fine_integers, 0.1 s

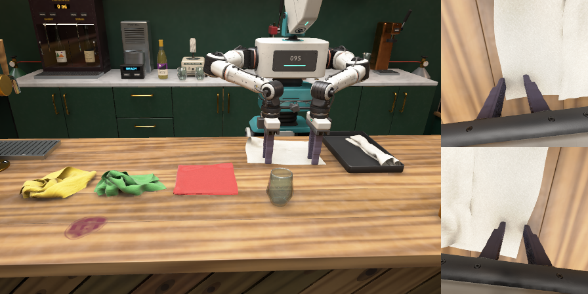R 557 -183 933, 0 -1 -100, 100 -1 0, 39. L 570 -12 934, 0 0 -100, -100 0 0, 39. Base. Camera 1650 -411 1463, -91 4 -40, 4 100 1
55694,-18311,93333,22262,22129,-74,3867,57008,-1202,93433,-22182,22221,-34,3897,0,0,0

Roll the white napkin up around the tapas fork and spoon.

55685,-18311,92887,22263,22130,-90,3874,57011,-1202,93049,-22177,22221,-30,3897,0,-1,1
